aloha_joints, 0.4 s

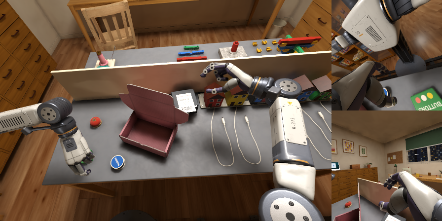R joints 112 43 -121 45 17 74 133, 672 -266 293, -12 85 -52, 71 44 56, 42, tips 15 18 124, 24 75 126, 6 75 125, -10 40 66, -22 39 60. L joints 104 49 -91 115 139 -87 -78, 353 135 122, 0 0 -100, 82 57 0, 72, tips 15 -3 124, 24 -90 126, 6 -90 125, -10 -40 66, -21 -39 59. Torso joints 526. Base. Camera 273 -233 696, 53 17 -83, 23 -97 -5
[1.815, 0.849, -1.583, 2.000, 2.422, -1.523, -1.359, 0.75, 0.015, -0.003, 0.124, 0.024, -0.090, 0.126, 0.006, -0.090, 0.125, -0.010, -0.040, 0.066, -0.021, -0.039, 0.059, 1.959, 0.759, -2.117, 0.785, 0.302, 1.285, 2.316, 0.44, 0.015, 0.018, 0.124, 0.024, 0.075, 0.126, 0.006, 0.075, 0.125, -0.010, 0.040, 0.066, -0.022, 0.039, 0.060, 0.526, 0.000, 0.000, 0.000]

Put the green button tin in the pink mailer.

[1.816, 0.846, -1.583, 1.999, 2.421, -1.522, -1.358, 0.75, 0.015, -0.003, 0.124, 0.024, -0.090, 0.126, 0.006, -0.090, 0.125, -0.010, -0.040, 0.066, -0.021, -0.039, 0.059, 1.956, 0.757, -2.116, 0.778, 0.303, 1.290, 2.316, 0.44, 0.015, 0.018, 0.124, 0.024, 0.076, 0.126, 0.006, 0.075, 0.125, -0.010, 0.040, 0.065, -0.022, 0.039, 0.060, 0.526, -0.024, 0.082, -0.048]
